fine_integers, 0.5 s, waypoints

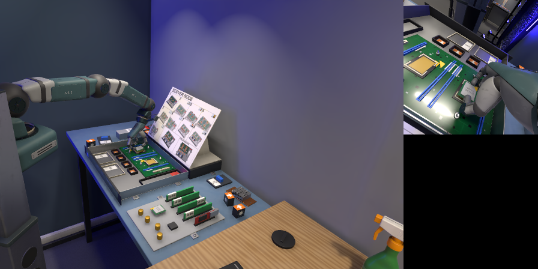R 583 -208 871, -5 -29 -96, -74 66 -16, 19, tips 17 23 107, 17 70 108, 6 45 63. Base. Camera -627 -725 1548, 90 14 -40, 20 -98 9
58282,-20790,87106,11799,-27074,3706,1878,1663,2347,10661,1707,6972,10803,621,4479,6286,0,0,0

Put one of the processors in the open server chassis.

58158,-20700,86545,11375,-26878,3508,347,1656,3009,10402,1803,6269,10477,623,4484,6281,-1,0,-5
